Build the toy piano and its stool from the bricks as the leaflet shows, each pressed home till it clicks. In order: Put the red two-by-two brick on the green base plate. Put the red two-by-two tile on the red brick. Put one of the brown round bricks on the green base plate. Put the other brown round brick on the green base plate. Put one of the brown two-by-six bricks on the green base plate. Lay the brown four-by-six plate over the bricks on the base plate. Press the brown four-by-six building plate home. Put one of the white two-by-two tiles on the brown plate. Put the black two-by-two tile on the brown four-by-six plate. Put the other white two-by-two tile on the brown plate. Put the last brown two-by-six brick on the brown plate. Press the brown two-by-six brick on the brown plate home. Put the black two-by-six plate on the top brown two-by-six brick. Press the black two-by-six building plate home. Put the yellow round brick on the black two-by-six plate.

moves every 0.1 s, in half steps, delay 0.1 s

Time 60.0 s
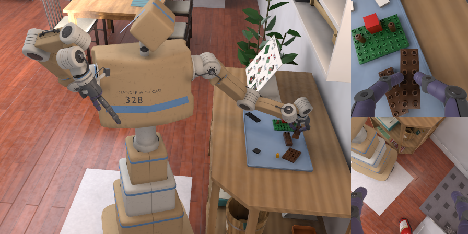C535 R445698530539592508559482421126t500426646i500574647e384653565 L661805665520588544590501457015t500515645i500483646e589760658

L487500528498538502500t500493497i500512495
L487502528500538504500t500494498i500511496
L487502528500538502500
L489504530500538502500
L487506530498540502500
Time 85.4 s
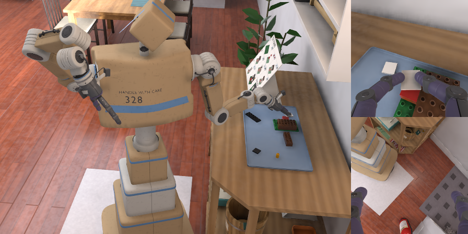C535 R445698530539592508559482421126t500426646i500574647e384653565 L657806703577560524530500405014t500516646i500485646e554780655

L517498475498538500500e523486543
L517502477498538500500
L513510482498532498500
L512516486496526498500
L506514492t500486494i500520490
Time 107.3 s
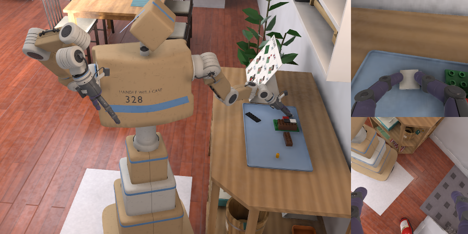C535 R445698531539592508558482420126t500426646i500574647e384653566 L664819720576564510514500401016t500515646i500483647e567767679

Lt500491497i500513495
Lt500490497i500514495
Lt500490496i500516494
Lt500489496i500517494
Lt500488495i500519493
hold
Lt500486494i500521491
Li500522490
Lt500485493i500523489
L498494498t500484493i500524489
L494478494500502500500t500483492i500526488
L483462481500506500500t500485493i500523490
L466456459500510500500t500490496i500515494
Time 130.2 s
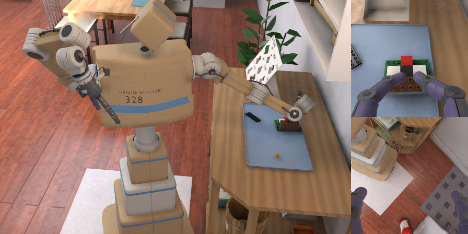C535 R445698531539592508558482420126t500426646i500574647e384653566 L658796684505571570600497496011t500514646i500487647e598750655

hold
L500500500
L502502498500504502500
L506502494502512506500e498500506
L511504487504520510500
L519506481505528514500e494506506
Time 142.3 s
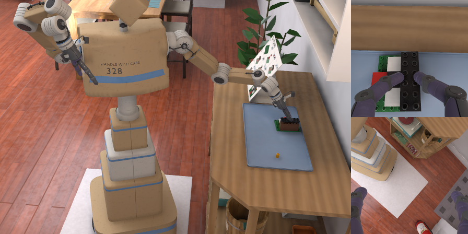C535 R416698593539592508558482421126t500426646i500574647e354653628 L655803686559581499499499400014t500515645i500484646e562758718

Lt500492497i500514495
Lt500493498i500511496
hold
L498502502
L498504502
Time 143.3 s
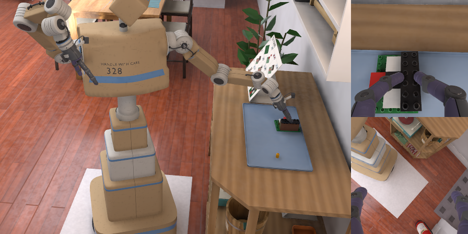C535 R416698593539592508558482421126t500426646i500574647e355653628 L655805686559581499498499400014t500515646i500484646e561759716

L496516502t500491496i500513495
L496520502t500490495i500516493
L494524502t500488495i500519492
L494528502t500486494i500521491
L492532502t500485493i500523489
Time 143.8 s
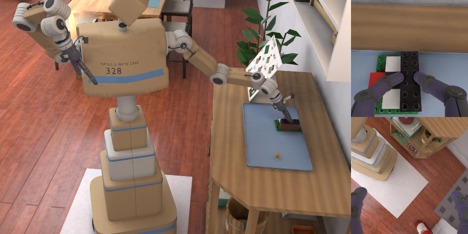C535 R415698593539592508558482421126t500426646i500574647e355653628 L655805685560580498499499400015t500515645i500483646e561759717

L492536504t500484493i500525489
L490540504
L490544504
L488548504
L488554504
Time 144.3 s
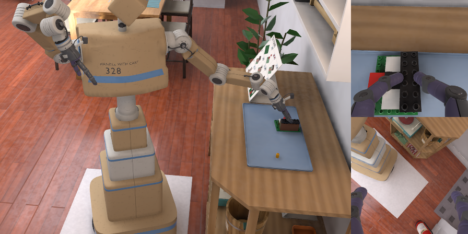C535 R415698593539592508558482421126t500426646i500574647e355653628 L655805685561579498499499400015t500514645i500483646e561759717

L504506502500500500500
L504506502500500502500
hold
hold
hold
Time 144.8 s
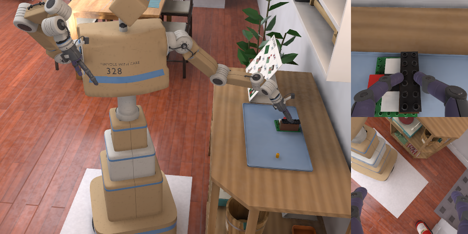C535 R416698593539592508558482421126t500426646i500574647e355653628 L656805685561579498499499400015t500515645i500483646e561760717

hold
L498504502
L498502502
L498500502
hold
hold
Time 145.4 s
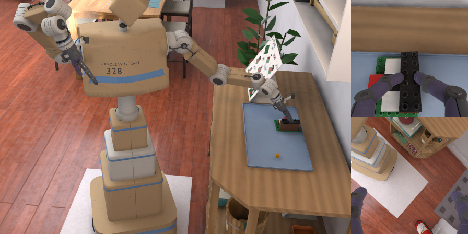C535 R416698593539592508558482421126t500426646i500574647e355653628 L656805685561579498499499400015t500515645i500484646e561760717

L498496504t500490496i500516494
L496492504t500493498i500511496
L494492504498502502500
L492498504498504504500
hold
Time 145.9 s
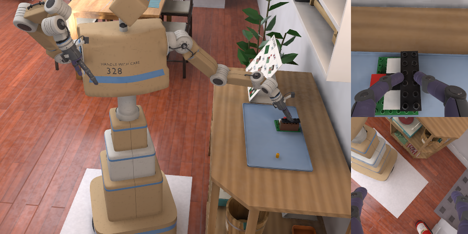C535 R416698593539592508558482421126t500426646i500574647e355653628 L656804686560580497498498400014t500515646i500484646e560760717

hold
hold
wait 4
L498498502500500502500
L500498500500500506500
L500500500500500508500
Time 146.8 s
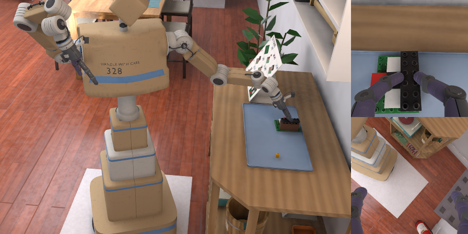C535 R416698593539592508558482421126t500426646i500574647e355653628 L655804686558581497497498400014t500515646i500484646e561760716

L498504500
L496506500
L496508500
L496510502
L496512502
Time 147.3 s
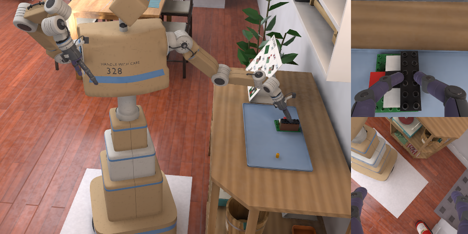C535 R416698593539592508558482421126t500426646i500574647e355653628 L655805686556583497497498400014t500515646i500484646e562759715

L496516502t500492496i500514494
L494520502t500490495i500516493
L494522502t500488495i500519492
L492526502t500486494i500521491
L492530502t500485494i500523490
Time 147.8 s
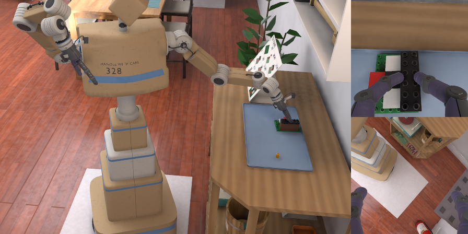C535 R416698593539592508558482421126t500426646i500574647e355653628 L655805686557582497497498400015t500515645i500484646e562759715

L492536502t500484493i500525489
L490540502
L490544502
L490548502
L488548502
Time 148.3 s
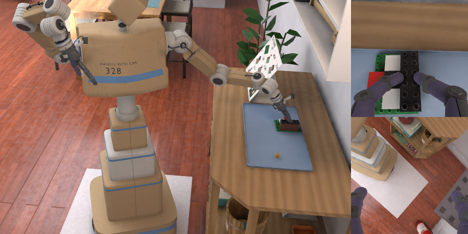C535 R415698593539592508558482421126t500426646i500574647e355653628 L655806686558581497498497400015t500515645i500483646e561759715

hold
L504506502500500502500
hold
hold
hold
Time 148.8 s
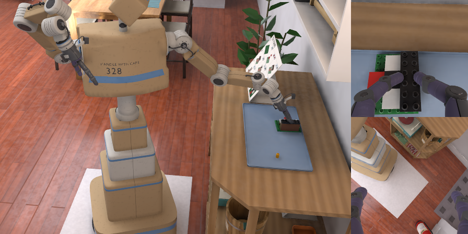C535 R416698593539592508558482421126t500426646i500574647e355653628 L656806685558581497498498400015t500515645i500483646e561759715

hold
hold
L498504502500500500500
L498500502
hold
hold
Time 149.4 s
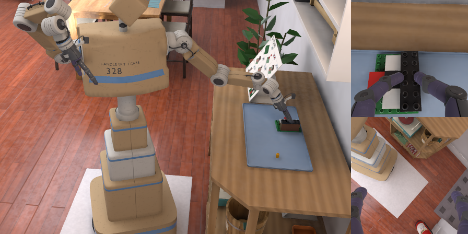C535 R416698593539592508558482421126t500426646i500574647e355653628 L656806685558581497498498400015t500515645i500484646e561759715

Lt500485494i500522490
Lt500491496i500515494
Lt500493498i500511496
Lt500497498i500507497
L498500502t500503500i500499499
Lt500508500i500494500
Lt500508501i500493501
Lt500506501
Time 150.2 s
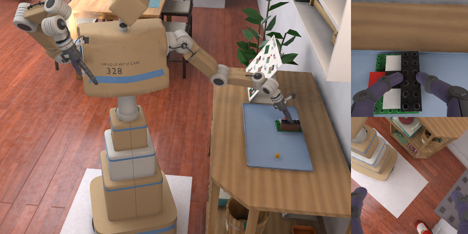C535 R416698593539592508558482421126t500426646i500574647e355653628 L656806686558581497498497400023t500520645i500481646e561759715

hold
L498498500t500501500
L498496500t500499500
L498492502t500499500
L498490502
hold
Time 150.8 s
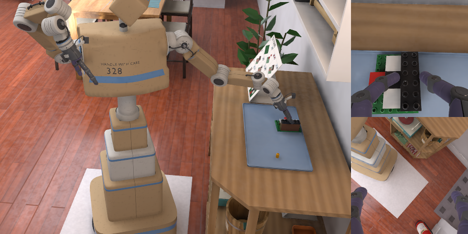C535 R416698593539592508558482421126t500426646i500574647e355653628 L656805686558581497498498400029t500523646i500477647e561759715

hold
L498498502
hold
hold
L498498500
L498494500
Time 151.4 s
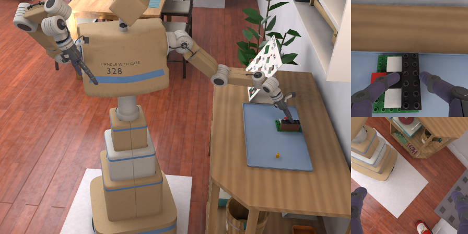C535 R416698593539592508558482421126t500426646i500574647e355653628 L656804686558581497498498400029t500523646i500477647e561759715

hold
hold
hold
L496502500t500495500i500505500
L496506500
L496510500t500495500i500506500
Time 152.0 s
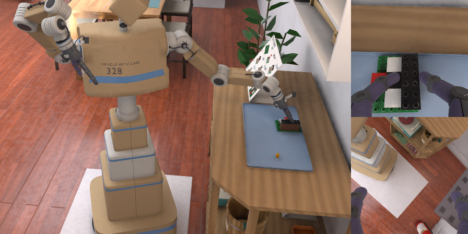C535 R416698593539592508558482421126t500426646i500574647e355653628 L656803685558581497498497400027t500522646i500478647e561759715

L496512500t500495500i500506500
L496512500t500495500i500506500
L496510500t500495500i500506500
L496514500t500495500i500506500
L496518500t500500499i500506500
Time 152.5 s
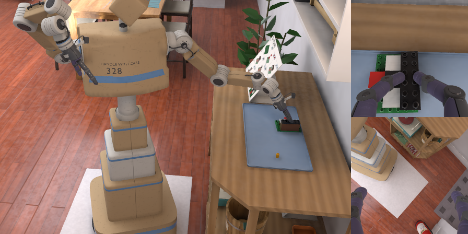C535 R416698593539592508558482421126t500426646i500574647e355653628 L656805685559581497498497400011t500514646i500486647e561760715

L494524502t500494498i500509497
L494528502t500493497i500509496
L494532500
L492536502
L492540502t500494498
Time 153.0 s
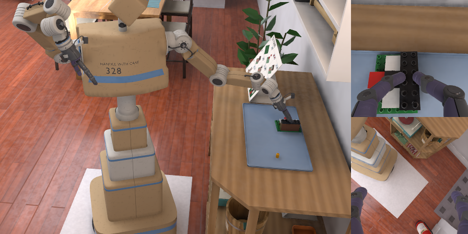C535 R415698593539592508558482421126t500426646i500574647e355653628 L656805685560580496498497400010t500513646i500486646e560760715

L490544502
L490548502
L490552502
L490554502
L504506502500500500500
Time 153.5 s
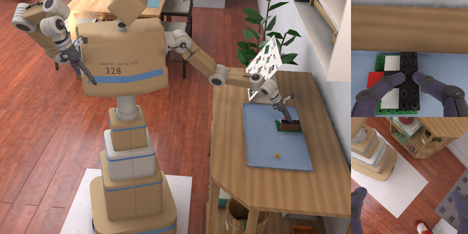C535 R415698593539592508558482421126t500426646i500574647e355653628 L656805685561579496498497400010t500513645i500486645e560760716

hold
hold
hold
hold
Lt500499500
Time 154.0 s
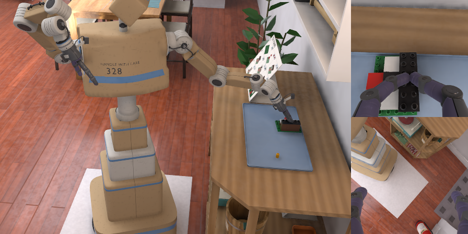C535 R416698593539592508558482421126t500426646i500574647e355653628 L656805684562579496498497400000t500508644i500494644e560761716

hold
L498502502t500504501i500496501
L498496502t500513502i500485503
L500488502t500520502i500477503
L498482500t500517501i500478502
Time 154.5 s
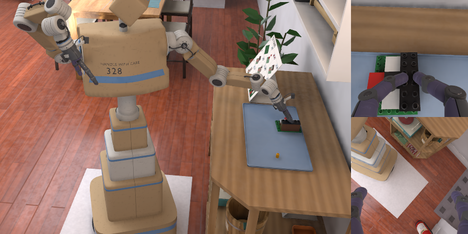C535 R416698593539592508558482421126t500426646i500574647e355653628 L656805685561579496498497400014t500517646i500487645e560761716

L490480486500504498500
L481484471500508496500i500495500
L470496447498514492500
L459510423498522488500
L455518412497526486500e478518507
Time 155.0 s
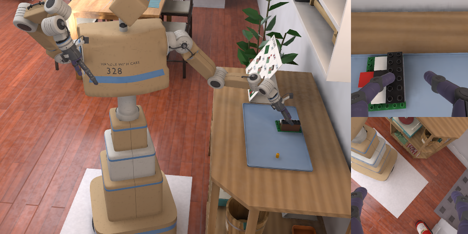C535 R416698593539592508558482421126t500426646i500574647e355653628 L652802676564577491490496401044t500531646i500470647e558763715

L453520412495524486500e484512509
L453520412495524486500
L453522412495526486500
L453522410495526486500
L453522412497526484500
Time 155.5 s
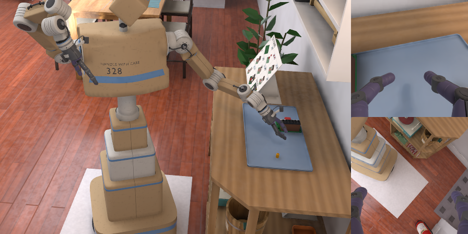C535 R416698593539592508558482421126t500426646i500574647e355653628 L640807652569568474468497405044t500531646i500470647e553767716

L453524412497526484500
L455526418495524486500
L466526435496520490500e497502478
L474522457498514492500
L485512477
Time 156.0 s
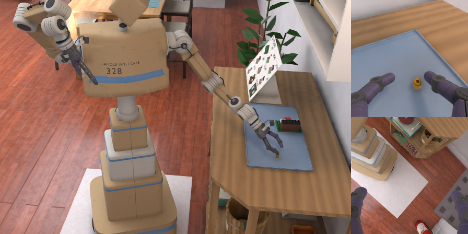C535 R416698593539592508558482421126t500426646i500574647e355653628 L630813630569559459449500414044t500531646i500470647e551769711

hold
hold
L500500502500502500500
hold
hold
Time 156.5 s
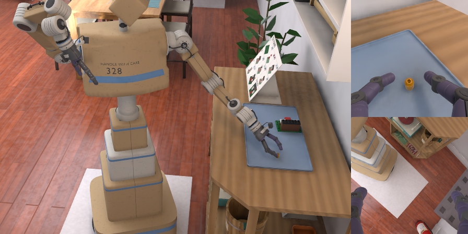C535 R416698593539592508558482421126t500426646i500574647e354653628 L629814628569558457447500415044t500531646i500470647e551769709

L498518502t500495500i500505500
L496532504498500498500
L496526504t500495500i500505500
L498514504t500494500i500505500
Lt500495500i500505500
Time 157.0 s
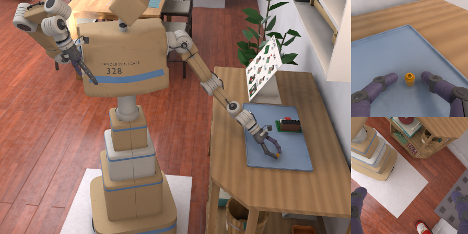C535 R416698593539592508558482421126t500426646i500574647e355653628 L629818629569557456447500415033t500525646i500475647e550770708

Lt500495500i500505500
L498500500t500495500i500505500
Lt500495500i500505500
Lt500495500i500505500
Lt500495500i500505500
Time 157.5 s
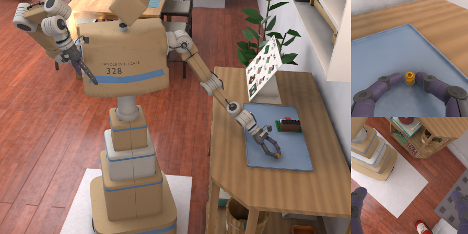C535 R416698593539592508558482421126t500426646i500574647e355653628 L629819629569557456447500415017t500516646i500482647e549770708

Lt500495500i500505500
Lt500499499i500502499
Lt500492496i500512495
Lt500485493i500522489
L498496502t500481491i500528486
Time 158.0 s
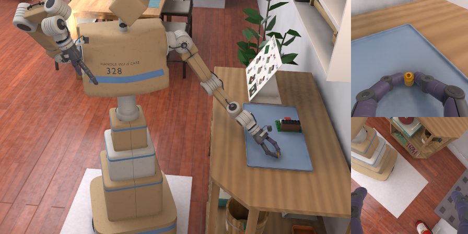C535 R416698593539592508558482421126t500426646i500574647e355653628 L629819629569557456447500415011t500513646i500486646e549770708

L500482510i500527486
L505466524
L514458548
L523456573e516480565
L527462589e515476574
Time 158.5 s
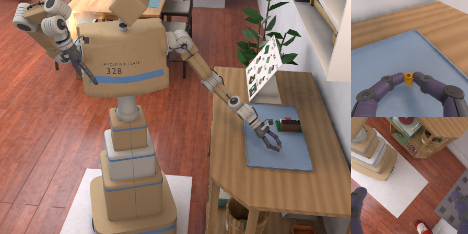C535 R416698593539592508558482421126t500426646i500574647e355653628 L631812636570557456447500415009t500512645i500486646e550769714

L529468595e509476570
L527474595e502476564
L527476595e502474560
L530478597e500472558
L530480599e500470552
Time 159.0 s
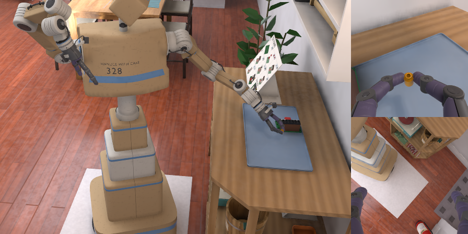C535 R416698593539592508558482421126t500426646i500574647e355653628 L639804661569557456447500415009t500512645i500486646e551763733

L527482595e500470546
L525488589
L518500567
L512510542
L505510522502498502500
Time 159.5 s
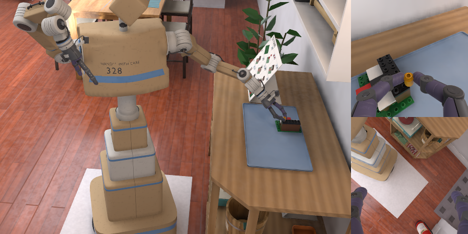C535 R416698593539592508558482421126t500426646i500574647e355653628 L646801682569557456447499415009t500512645i500486646e550756744

hold
L498502502500500500500
hold
hold
hold
L498502498
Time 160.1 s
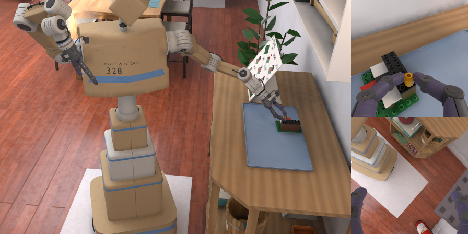C535 R416698593539592508558482421126t500426646i500574647e355653628 L646802684569558457447499415009t500512645i500486646e550756745

L500504496
L500506496
L498506500
L498508502
L498508502
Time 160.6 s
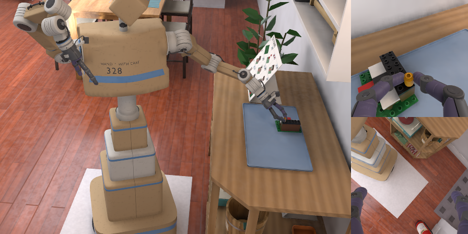C535 R416698593539592508558482421126t500426646i500574647e355653628 L646803683569558457447499415009t500512645i500486646e551756744

L498508500
L496510500
L496512500
L496514500
L494514502
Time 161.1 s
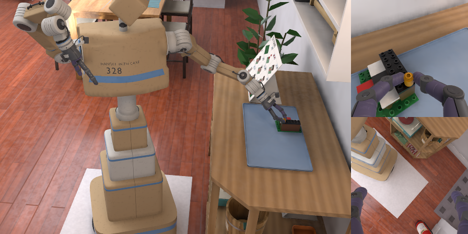C535 R416698593539592508558482421126t500426646i500574647e355653628 L646805683569558457447500415009t500512645i500486646e550757743

L494516502
L494520502
L494522502
L498500502500500502500
hold
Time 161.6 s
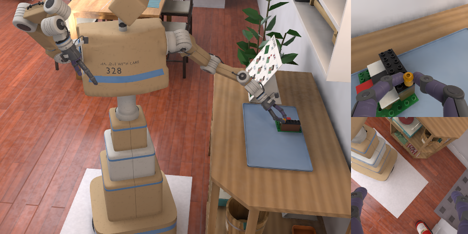C535 R416698593539592508558482421126t500426646i500574647e355653628 L646805683570557456447500415009t500512645i500486646e550758743

hold
hold
hold
hold
Lt500491496i500514494
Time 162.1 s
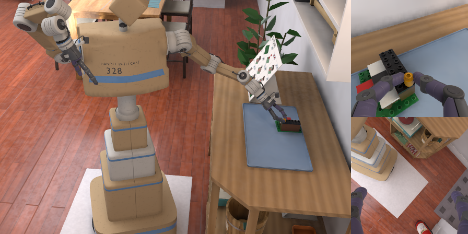C535 R416698593539592508558482421126t500426646i500574647e355653628 L646805683569557456447499415009t500512645i500486646e550757743

L498500500t500501500i500501500
Lt500502500i500498500
L498496500t500504500i500496500
L498478500t500511500i500490500
L498456502t500523500i500477500
L490432502t500531500i500469500
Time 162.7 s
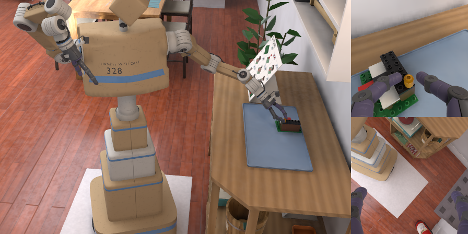C535 R416698593539592508558482421126t500426646i500574647e355653628 L646802683569558457448499415027t500522646i500478646e550757744

L476420505t500535500i500464500
L452422508t500536500i500463500e487476538
L428436513t500526500e471484541
L412450515i500487499e455508530
L406458515e449514526
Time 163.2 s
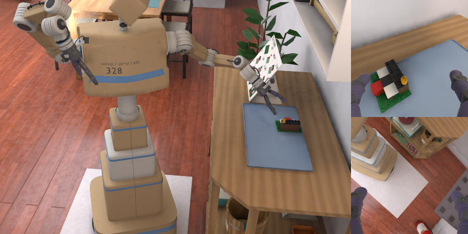C535 R416698593539592508558482421126t500426646i500574647e355653628 L635783685569557457448499415126t500573646i500428647e547753752

L408468515i500499500e453502530
L410472515e457494530
L434480510e466526493
L456482508e483578423
L472494505e500588388
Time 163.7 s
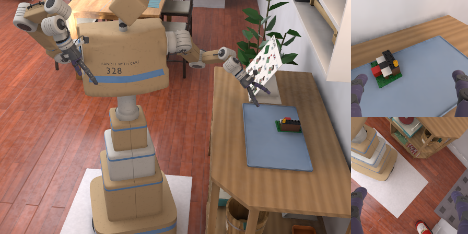C535 R416698593539592508558482421126t500426646i500574647e355653628 L614775688570557457447500415126t500575646i500426647e533757757

Le507548426
L496506502502500502500
hold
hold
hold
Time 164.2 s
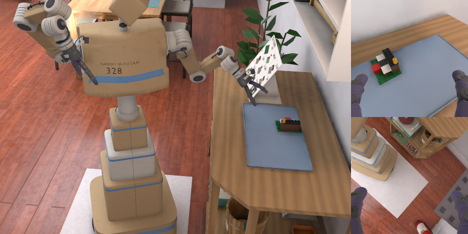C535 R416698593539592508558482421126t500426646i500574647e355653628 L612774689569558457447500415126t500575646i500426647e532769742

hold
L498502500
L498502500
hold
hold
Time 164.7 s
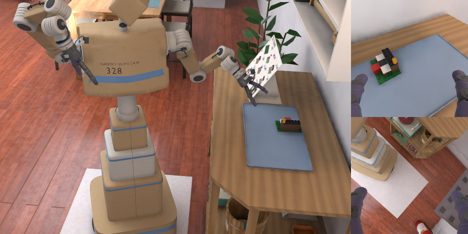C535 R416698593539592508558482421126t500426646i500574647e355653628 L612775688569558457447500415126t500575646i500426647e532769742

hold
hold
hold
hold
hold
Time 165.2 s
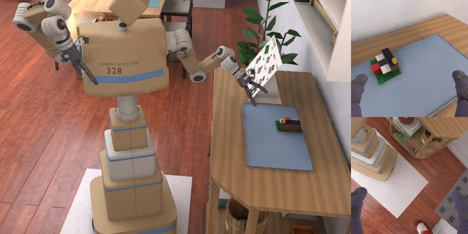C535 R416698593539592508558482421126t500426646i500574647e355653628 L612775688569558457447500415126t500575646i500426647e532769741

done
